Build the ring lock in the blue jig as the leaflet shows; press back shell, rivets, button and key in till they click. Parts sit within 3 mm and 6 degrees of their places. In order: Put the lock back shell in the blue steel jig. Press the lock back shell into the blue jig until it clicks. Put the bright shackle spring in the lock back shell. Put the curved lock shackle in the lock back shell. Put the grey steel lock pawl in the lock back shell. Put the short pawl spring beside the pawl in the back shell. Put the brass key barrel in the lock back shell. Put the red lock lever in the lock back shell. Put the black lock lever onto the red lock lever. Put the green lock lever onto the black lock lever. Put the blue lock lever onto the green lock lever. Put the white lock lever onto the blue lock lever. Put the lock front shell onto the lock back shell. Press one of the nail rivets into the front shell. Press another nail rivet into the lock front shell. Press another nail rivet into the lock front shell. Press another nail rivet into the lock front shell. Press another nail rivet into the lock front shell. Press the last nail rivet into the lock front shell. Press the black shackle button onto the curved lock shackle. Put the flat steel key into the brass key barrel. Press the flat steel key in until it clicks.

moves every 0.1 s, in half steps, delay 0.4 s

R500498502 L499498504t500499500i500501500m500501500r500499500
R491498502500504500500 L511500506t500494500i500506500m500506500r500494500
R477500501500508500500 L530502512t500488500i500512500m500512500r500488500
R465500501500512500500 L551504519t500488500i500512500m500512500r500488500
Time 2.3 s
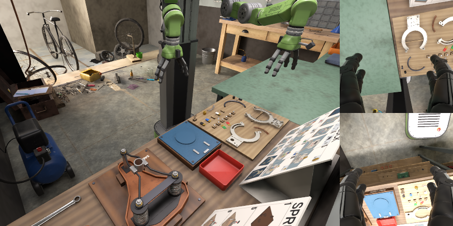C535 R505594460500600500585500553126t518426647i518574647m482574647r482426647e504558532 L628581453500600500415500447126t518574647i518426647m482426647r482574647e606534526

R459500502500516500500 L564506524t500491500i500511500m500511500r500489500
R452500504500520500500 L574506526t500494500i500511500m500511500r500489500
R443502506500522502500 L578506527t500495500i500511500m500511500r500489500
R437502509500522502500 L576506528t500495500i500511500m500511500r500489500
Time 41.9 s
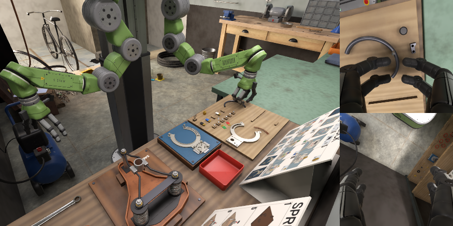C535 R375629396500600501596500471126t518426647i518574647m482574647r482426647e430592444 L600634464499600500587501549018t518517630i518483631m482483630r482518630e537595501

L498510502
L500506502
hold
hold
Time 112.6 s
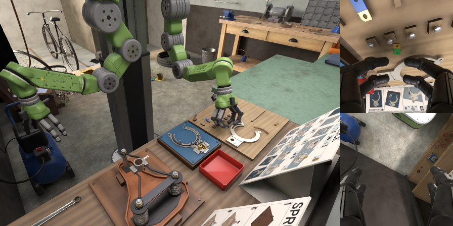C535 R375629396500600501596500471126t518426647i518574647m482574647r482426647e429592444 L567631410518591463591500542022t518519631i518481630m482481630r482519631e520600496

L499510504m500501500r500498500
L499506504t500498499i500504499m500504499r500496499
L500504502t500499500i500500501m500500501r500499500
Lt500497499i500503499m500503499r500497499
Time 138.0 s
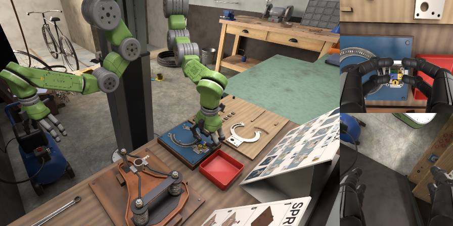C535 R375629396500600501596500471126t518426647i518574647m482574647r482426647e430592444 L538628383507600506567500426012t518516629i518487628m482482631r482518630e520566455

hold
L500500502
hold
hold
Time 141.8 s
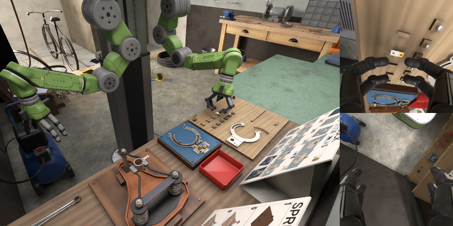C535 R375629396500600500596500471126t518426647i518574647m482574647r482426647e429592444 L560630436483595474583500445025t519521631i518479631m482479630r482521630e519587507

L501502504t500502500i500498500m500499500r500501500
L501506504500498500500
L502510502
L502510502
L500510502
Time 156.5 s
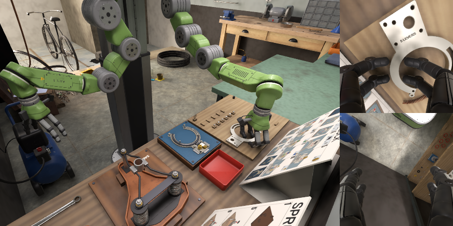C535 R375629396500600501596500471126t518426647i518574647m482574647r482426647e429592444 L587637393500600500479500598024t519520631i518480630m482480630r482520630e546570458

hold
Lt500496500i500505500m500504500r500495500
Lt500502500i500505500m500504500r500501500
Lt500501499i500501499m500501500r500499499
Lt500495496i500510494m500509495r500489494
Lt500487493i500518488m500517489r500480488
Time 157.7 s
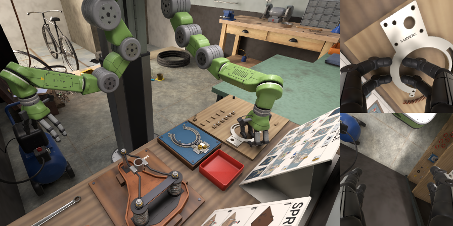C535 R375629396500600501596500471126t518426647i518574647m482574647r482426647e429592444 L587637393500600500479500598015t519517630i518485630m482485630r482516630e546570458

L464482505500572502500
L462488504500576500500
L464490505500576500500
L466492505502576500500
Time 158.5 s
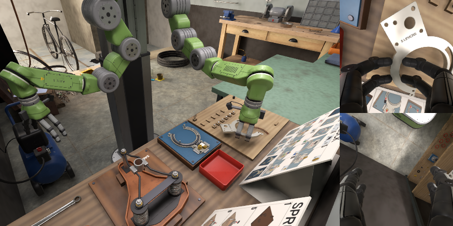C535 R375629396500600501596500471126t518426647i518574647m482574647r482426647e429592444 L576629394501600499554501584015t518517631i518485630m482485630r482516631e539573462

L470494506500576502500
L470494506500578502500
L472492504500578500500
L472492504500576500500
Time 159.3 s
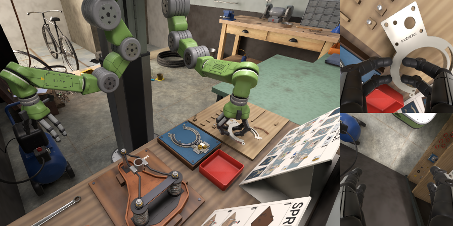C535 R375629396500600501596500471126t518426647i518574647m482574647r482426647e429592444 L563627395500600499598500482015t518517631i518485630m482485630r482516631e532572465

L472494506500576500500
L472492504500578500500
L471494504500578500500
L471492504498576500500
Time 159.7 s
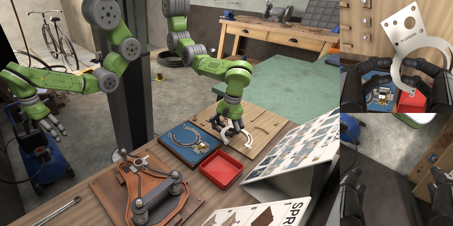C535 R375629396500600501596500471126t518426647i518574647m482574647r482426647e429592444 L557626395499600500572501430015t519517631i518485630m482485630r482516631e529571466

L470492506500576500500
L468492506500578500500
L469492504500578500500
L468492506500576500500
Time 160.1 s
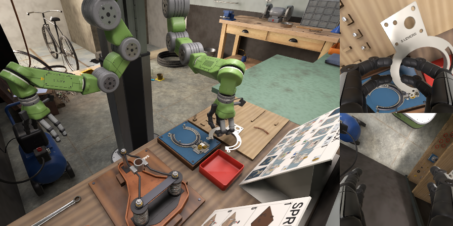C535 R375629396500600501596500471126t518426647i518574647m482574647r482426647e429592444 L551625395499600501521501402015t519517631i518485630m482485630r482516631e526569468

Re500502500 L466492505500576500500e484478509
L464494505500578502500
L462494504498576502500
L462500506498570500500
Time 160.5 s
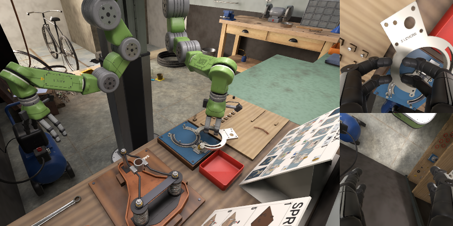C535 R375629396500600501596500471126t518426647i518574647m482574647r482426647e429592444 L544624396500600501463501407015t519517631i518485630m482485630r482516631e523567470

L466502505500562500500e485510505
L476510505500546500500e491516502
L487516501500530502500i500522486m500522487r500474482e496510501
L496510501500514502500e498502500
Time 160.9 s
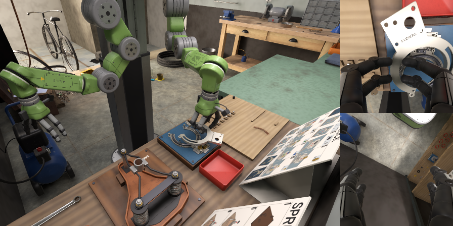C535 R375629396500600501596500471126t518426647i518574647m482574647r482426647e429592444 L536623397500600501417500443015t519517631i518485630m482485630r482516631e519564472

hold
L499498504
hold
hold
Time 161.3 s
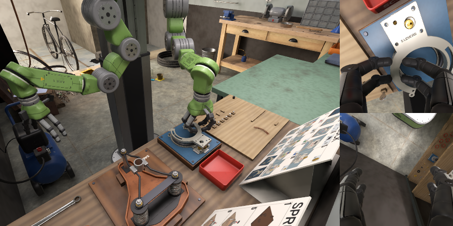C535 R375629396500600500596500471126t518426647i518574647m482574647r482426647e429592444 L530625397500600501403500477015t519517631i518485630m482485630r482516631e517566473

hold
L502502502497502504500
L502504502494502507500
L502506502497500505500
L500506502
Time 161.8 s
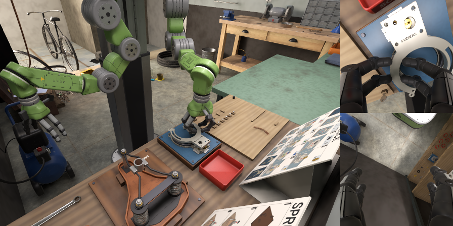C535 R375629396500600501596500471126t518426647i518574647m482574647r482426647e429592444 L530626397500600501402500478015t519517631i518485630m482485630r482516631e517566473

L500506502
L500506502
L500504502t500483487
L500502502
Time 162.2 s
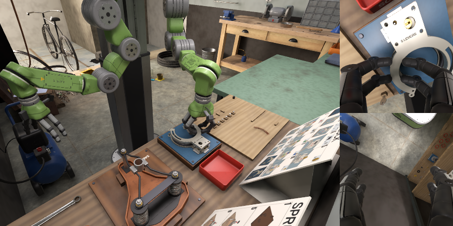C535 R375629396500600501596500471126t518426647i518574647m482574647r482426647e429592444 L530627397497600499402497479015t519517631i518485630m482485630r482516631e517567473

hold
hold
hold
L500500502500500498500
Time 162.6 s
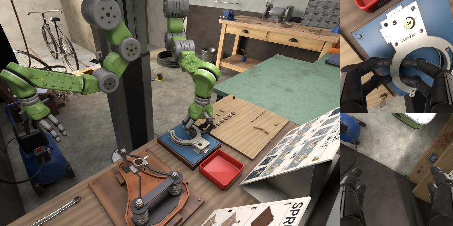C535 R375629396500600501596500471126t518426647i518574647m482574647r482426647e429592444 L530629397497600499402497479015t519517630i518485630m482485630r482516631e517568473

L500500502503500495500
L500500502
L500502502
L500502502
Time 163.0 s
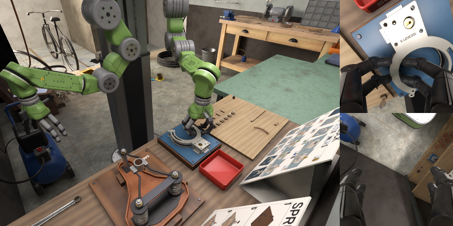C535 R375629396500600501596500471126t518426647i518574647m482574647r482426647e429592444 L530629397497600499402497479016t519517630i518485630m482484630r482516631e517568473

L500502502
L501502504
L501506504
hold
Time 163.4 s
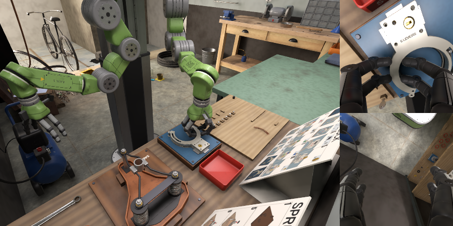C535 R375629396500600501596500471126t518426647i518574647m482574647r482426647e429592444 L530630397499600501402500479016t519517630i518485630m482484630r482516631e517568472

hold
hold
L500498502
L500494502
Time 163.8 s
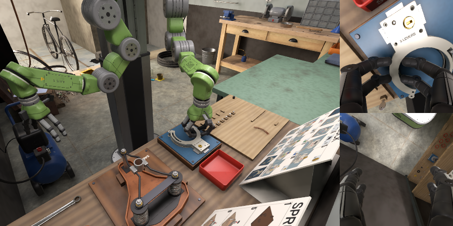C535 R375629396500600500596500471126t518426647i518574647m482574647r482426647e429592444 L530631397499600501402499479016t519516630i518484631m482484631r482516630e517568472

L500490502
L500488502
L500490502498500500500
hold
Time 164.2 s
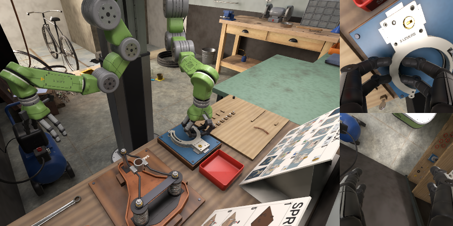C535 R375629396500600501596500471126t518426647i518574647m482574647r482426647e429592444 L530630397499600501402499479016t519516630i518484631m482484631r482515630e517568472

hold
hold
L500500502501500496500t499484489i500524485m500524485r500476483
L499500504500500492500
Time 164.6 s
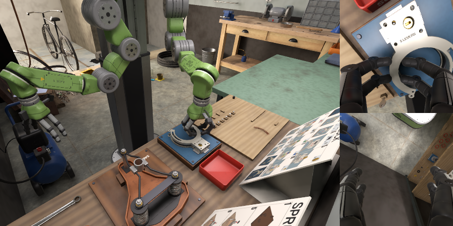C535 R375629396500600501596500471126t518426647i518574647m482574647r482426647e429592444 L530629397499600501402500479016t519516630i518484631m482484631r482516630e517568473

L499500504499500494500
L500502502
L500504502
L500506502
L499508504
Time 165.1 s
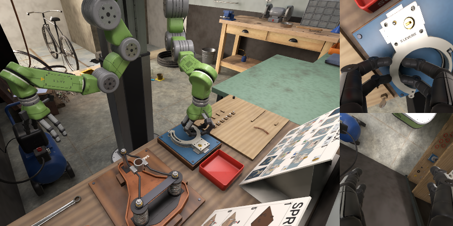C535 R375629396500600501596500471126t518426647i518574647m482574647r482426647e429592444 L530629397503600501402503479015t517516630i518485631m482484631r482515630e516568473

L499508504
Lt502486492i500524484m500524484
hold
hold
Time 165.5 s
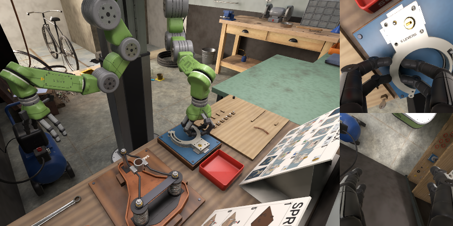C535 R375629396500600500596500471126t518426647i518574647m482574647r482426647e429592444 L530630397504600500402504479014t517515629i518485631m482484631r482515631e516568473

hold
L502498502
L502494502
L500490502
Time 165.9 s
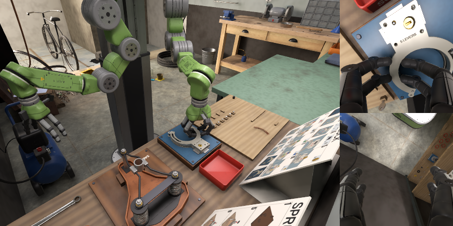C535 R375629396500600500596500471126t518426647i518574647m482574647r482426647e429592444 L530631397504600500402503479015t518516630i518485631m482484631r482515631e516569473

L500490502t500484489m500524483
L499492504
hold
hold
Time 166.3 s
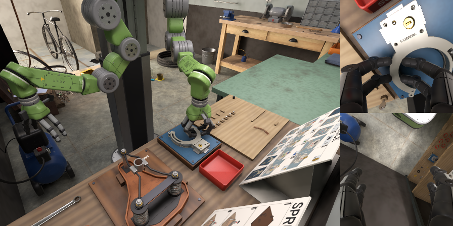C535 R375629396500600501596500471126t518426647i518574647m482574647r482426647e429592444 L530630397503600500402503479015t519516631i518485631m482484631r482516631e516569473

hold
L500498500502498502500
L502498500503498505500
L502500502
L500502502
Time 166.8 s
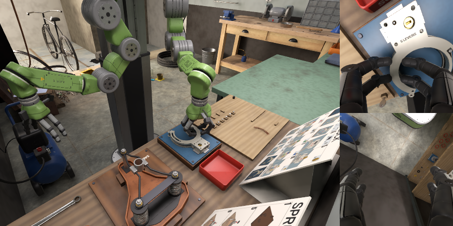C535 R375629396500600501596500471126t518426647i518574647m482574647r482426647e429592444 L530629397503600501402503479015t519516631i518485631m482484631r482516631e516568473

L499502504
L499504504
L500506502
L500508502
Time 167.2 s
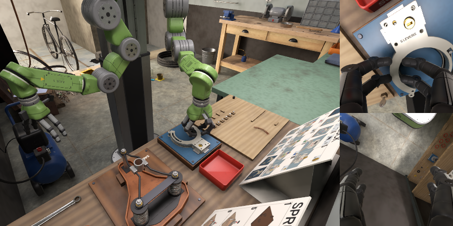C535 R375629396500600501596500471126t518426647i518574647m482574647r482426647e429592444 L530629397501600503402502478015t519516631i518485631m482484631r482516631e517567471

hold
hold
hold
L501502504
